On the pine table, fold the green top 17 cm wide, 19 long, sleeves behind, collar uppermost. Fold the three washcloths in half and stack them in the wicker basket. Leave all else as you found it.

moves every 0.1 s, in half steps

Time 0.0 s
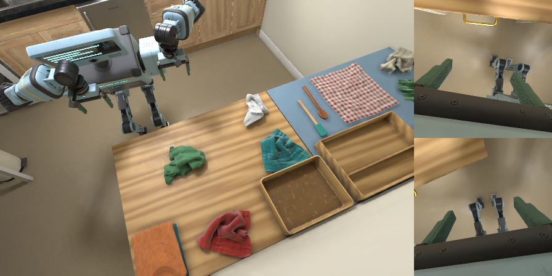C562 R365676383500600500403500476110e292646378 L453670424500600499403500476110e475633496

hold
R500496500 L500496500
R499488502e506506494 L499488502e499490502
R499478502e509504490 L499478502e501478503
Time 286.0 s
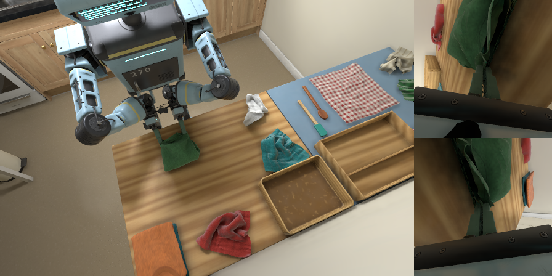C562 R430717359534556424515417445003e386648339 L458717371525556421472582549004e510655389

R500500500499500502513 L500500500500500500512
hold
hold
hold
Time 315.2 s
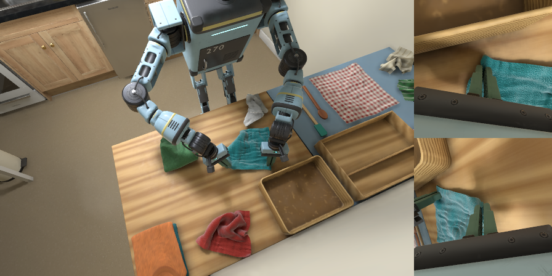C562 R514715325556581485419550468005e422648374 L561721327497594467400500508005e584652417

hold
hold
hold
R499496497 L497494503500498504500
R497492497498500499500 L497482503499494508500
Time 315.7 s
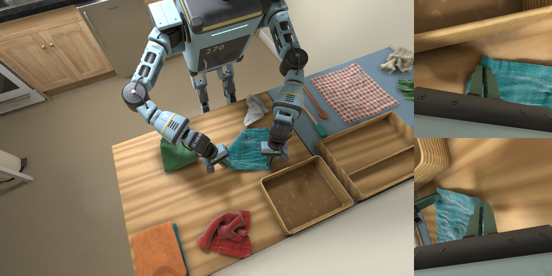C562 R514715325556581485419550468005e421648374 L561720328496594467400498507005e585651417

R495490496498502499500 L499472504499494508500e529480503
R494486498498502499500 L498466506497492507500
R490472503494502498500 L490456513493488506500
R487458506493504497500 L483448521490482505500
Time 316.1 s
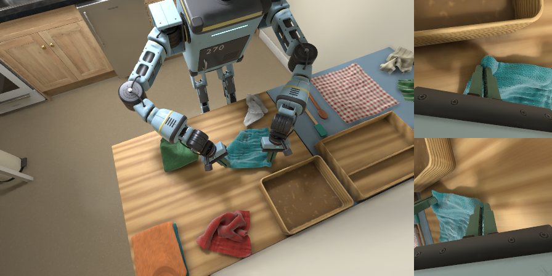C562 R513710325557580481419550468005e419646375 L559712330494593463400493499005e593647418

R485452511490506498500 L480444529486480503500
R485452511490506498500 L480446531486480503500
R485452511492504499500 L480446529487480506500e536460512
R486452509492504499500 L478444528488480504500
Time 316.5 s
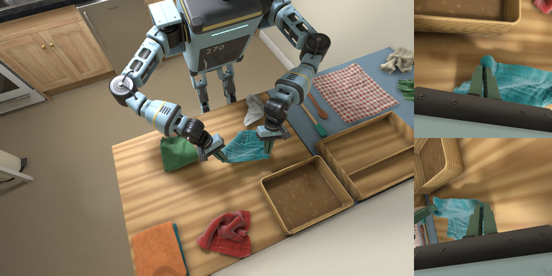C562 R509699327557578474419548468005e412641377 L555700336497588453402489485005e603639421

R486450509490504498500 L480444529488480504500
R484450513490504498500e473476513 L480446529488480504500
R485446516490506498500 L480442529487482506500
R486442520490506498500 L480436531486486508500
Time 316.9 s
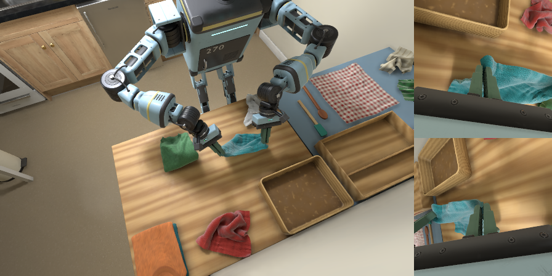C562 R506688330556575466418547468005e406636380 L551688343501583444405484474005e607632423

R487440523492504499500 L481438531486490508500
R487436523490504498500 L480436531486490508500e515468510
R487438523490506498500 L480436531488490508500e512468509
R487438523490506498500 L480436531488490508500e510470508
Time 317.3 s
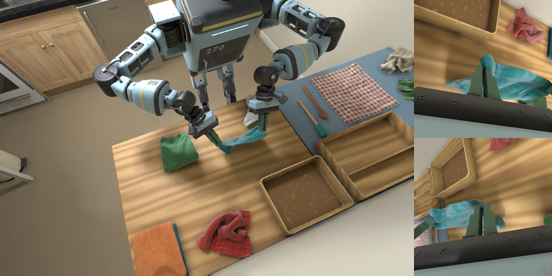C562 R503674335556571458417546468005e400633384 L546674350501577437408475469005e611625426

R488438521490504498500 L481436531488488508500e506472507
R488444521490504498500 L482440530488490508500e504476506
R493464512 L486462518492494505500
hold
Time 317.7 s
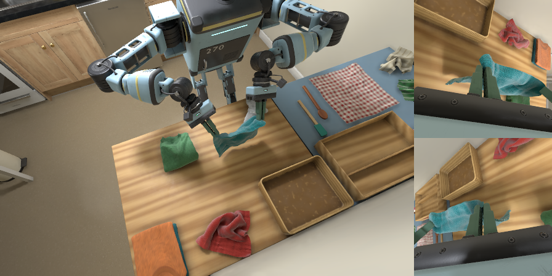C562 R501665339555568453417544467005e396630387 L543664355501573431412469465005e612621427

hold
L501502498
hold
hold
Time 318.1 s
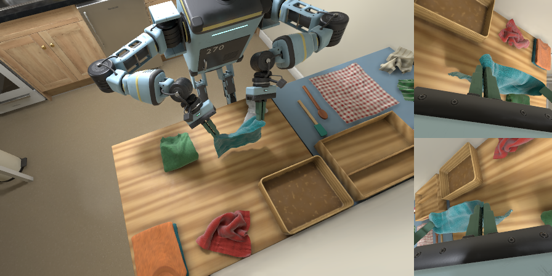C562 R501665339555569453417544467005e396630387 L543664355501573431412469465005e612621427

R500500500499500502500
R500500500
hold
hold
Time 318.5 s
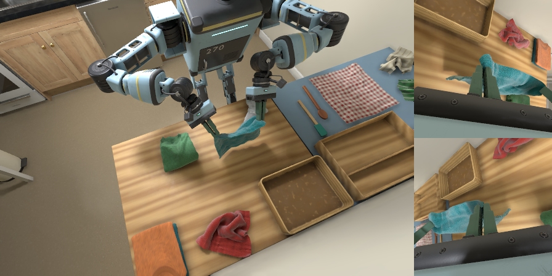C562 R501665339555569453416544467005e397630387 L543664355501573431412469465005e612621427

hold
hold
hold
hold
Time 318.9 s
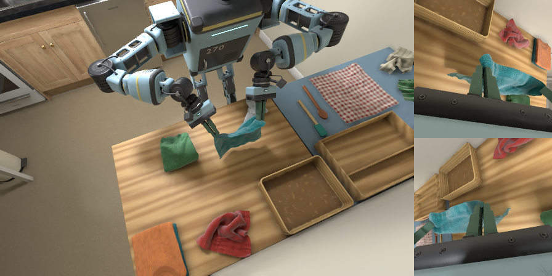C562 R501665339555569453416544467005e397630387 L543664355501573431412469465005e612621427

R497500503 L499498504
R486496518502498501500 L488496519504500501500
R475492537506498502500 L475492536507502503500
R470488549507496503500 L469488546509504504500
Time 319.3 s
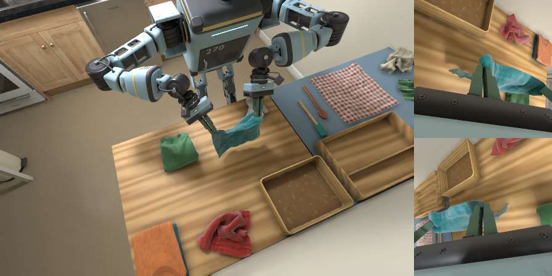C562 R498664342555570454416544467005e394629389 L541664359500575433412469465005e612620427

R470490549509496504500 L469488548507504503500e492482499
R471490547509496504500 L469490548507502503500
R473494537507496503500 L473494537509502504500
R494514493507494503500 L496516494509502504500
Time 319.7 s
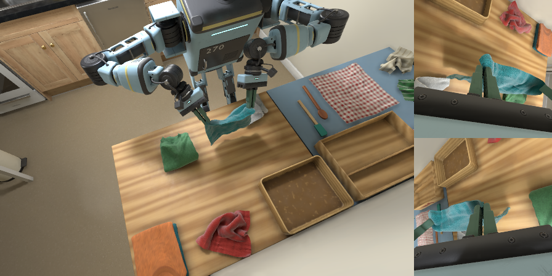C562 R491662352554574461416544467005e388628395 L534661369496579438411469465005e610617426

R518536449507494503500e529500470 L518536449509502504500
R531554426509496504500 L530554428509504504500
R528556427509496504500 L530558428509504504500
R522556442507496503500 L525556441507502503500e494532493
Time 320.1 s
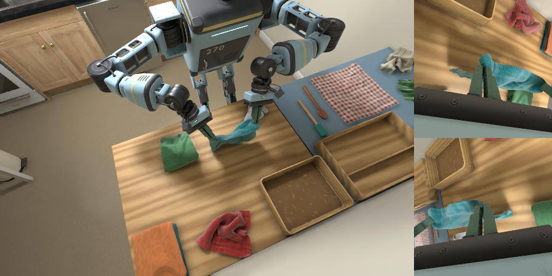C562 R497673338554578468416544467005e395630387 L540673354493583444412469465005e610625425

R517554451506496502500 L521556450507502503500e490528492
R515554455507496503500 L518554453507504503500e490530494
R518554453507496503500 L520556454507504505500e485534490
R518554453507496503500 L521554452507502505500
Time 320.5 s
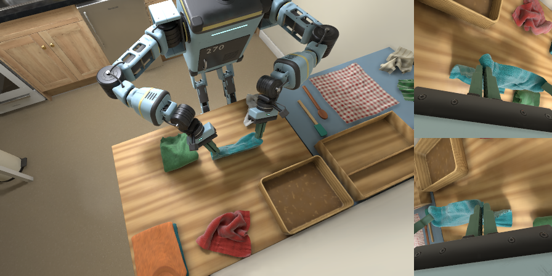C562 R501685328553581474417544467005e404633381 L544684344490586449412469465005e607631423

R517556457507496503500 L520556454507502503500
R515552461506498502500 L516552459506502502500
R511554466503498503500 L514554465506502502500
R510554468503498503500 L513554466506502502500
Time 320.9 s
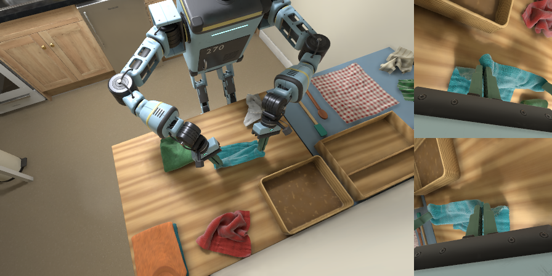C562 R504697320552583479416544467005e413638376 L547696335487588454412469465005e602639421

R512552468506498502500 L513554466506502502500
R513554466506498502500 L513556466506502502500
R512554468504498501500e544522485 L515554467506502502500
R509552476504498501500 L512552470505502498500
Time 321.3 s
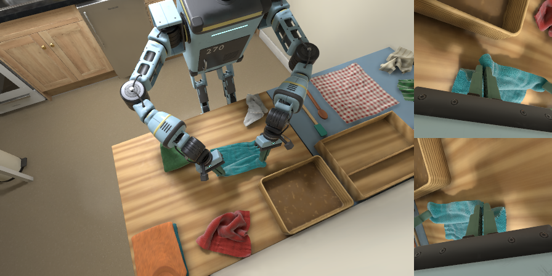C562 R507708313551584483416544467005e422644373 L551708327486590458411470465005e594647419

R507548481504498501500 L509550476507502492500
R507548483504498501500 L505548481509500488500
R506546485504498501500 L507546483509500488500
R504530491 L505530491505500491500
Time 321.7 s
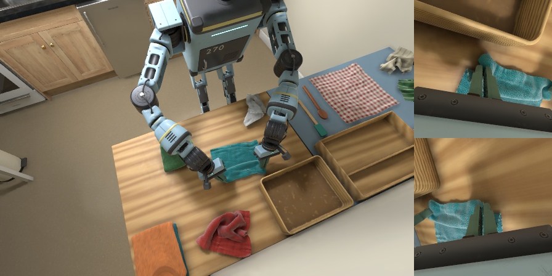C562 R508718309550585487416544467005e430650372 L552718323492593464409478464005e579651416

L503510497
hold
hold
R498500499
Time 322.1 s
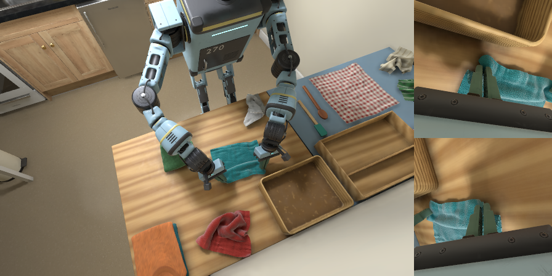C562 R509719309550585487416544467005e431651372 L552718323493593464409479464005e576652416

R498500499500500500515 L501500498500500500519
hold
hold
hold
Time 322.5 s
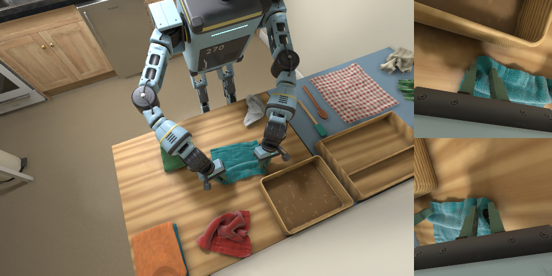C562 R508719309550585487416544467020e430651372 L552718323493593464409479464024e576652416

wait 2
R498498499 L502498501
R493488497500500500503 L505486504500500500503
R484478496500500500504 L509474505500500500504
R481472495 L510468506e534476500
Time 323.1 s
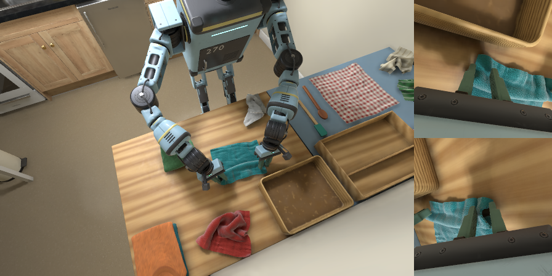C562 R507717309550585487416544467024e429650372 L553716323493593464409479464028e579651416

R480472497497498501500 L508468507500502500500
R484480502496488505500 L506478511501514496500
R489488511493476506504 L504488517502526494503
R493492512491470507500 L505492521501532492500
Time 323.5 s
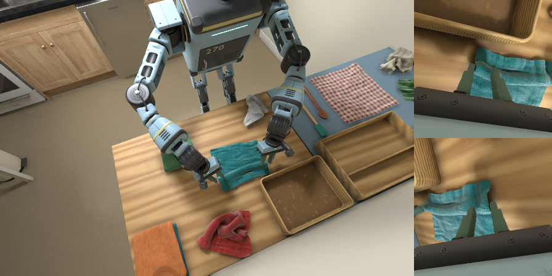C562 R503712309549586488419541459028e426647372 L554710326492593465405482473031e586647417

R493492512490468509500 L505492521501534492500
R492492514490468509500e499486497 L503494520503534493500
R492492514490470509503 L503494520503534493503
R490492513492470510500 L503492520501534492500
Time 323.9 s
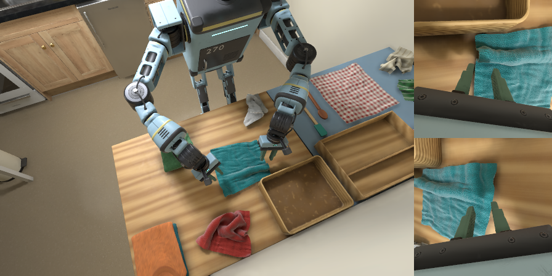C562 R502710312546589492428532438031e425645372 L555709331489594469401488498034e592646418

R492492514492470510500 L505492521501534492500
R493490512490470509500 L505492521503534493500
R490492513490470509503 L505494521503534493503
R490492513490470509500 L503494520501534492500e516488504
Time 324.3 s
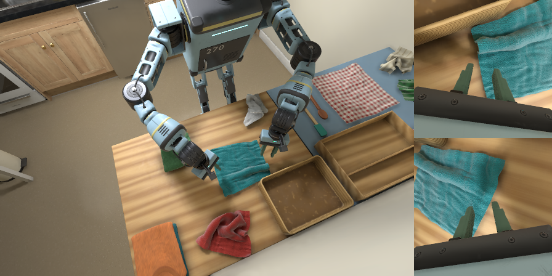C562 R500708315541591496440523423034e424644372 L556708335488595472402493520037e596645419

R490492513491470507500 L505494521501532492500
R491490512493470508500 L505492521503532493500
R491492512492468510504 L504494523503534493503
R493492512490468509500 L505492521501534492500
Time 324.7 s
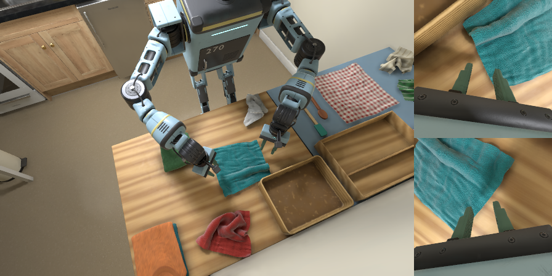C562 R498707318536593498458515410038e424642372 L557706339488596476410499543040e600643420

R490492513490470509500 L505492521501534492500
R490492513490470509500 L503492520503534493500
R489492511490470509503e496484499 L505494519503532493503
R491492512492470510500 L505494521504532491500
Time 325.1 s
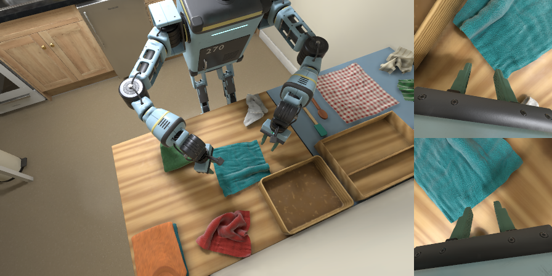C562 R496705320530595499480505402041e423640372 L558705344488597481424504565043e602642422

R493490512492470510500 L505494521502534490500e511486504
R490490513491470507500 L505492521501534492500e511484504
R489492511491470507503 L505492519502530494500
R491492512490470509500 L504496512501520496500
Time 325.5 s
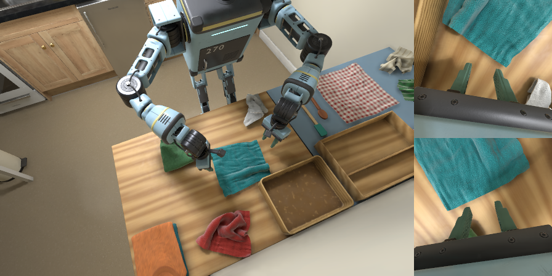C562 R494703323524597498505497400044e421638373 L559703349490598485444507583043e605639422

R493494512492472510500
R495494507496482505500
R497498501497494501500
hold
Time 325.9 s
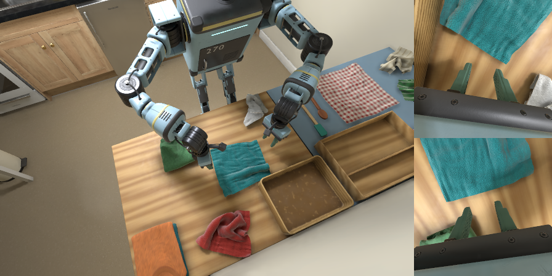C562 R493702325520598497519493402044e420637373 L559703349491598485447508585043e605639423

hold
R516518498504492500500 L487516484499504504500
R531536497506484500500 L472534468496510509500
R537548497506480500500 L466544461498512512500
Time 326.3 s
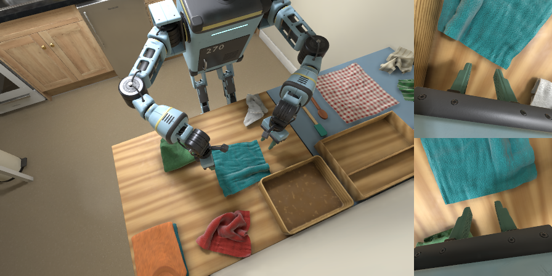C562 R496705324520598500524495403044e425639372 L556706346487598485450507586043e601642421

R536546497506480500500 L468540460495514513500
R535544499506480500500 L466538461495514513500
R533542498506482500500 L469538464496512511500
R520538497504488501500 L481534478
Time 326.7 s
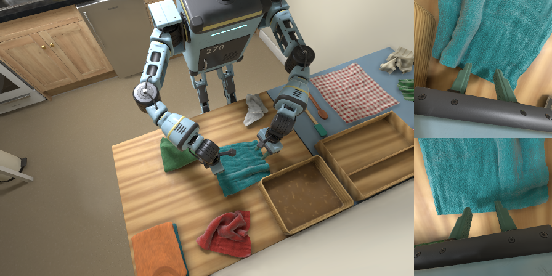C562 R503715324519598508538500407044e436645370 L549715338476596484458505591043e589650418

R507534498500496500500 L495530492499502502500
R502530501 L501526498
R499526502e504506500 L499524504
R497516507 L495514518
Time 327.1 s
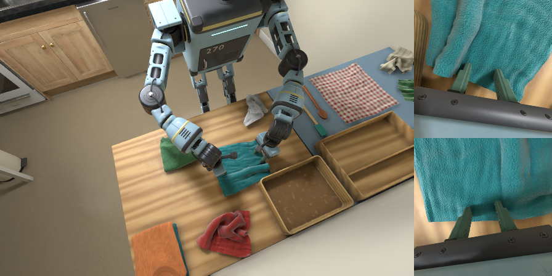C562 R504722324519598509540500408044e439648370 L548721337475596484459505591043e585653418

R496506516 L492506531
R494502521 L490502541e554496515
R496502522 L490502543e550494515
R495500519 L490502543500500500500e544496515
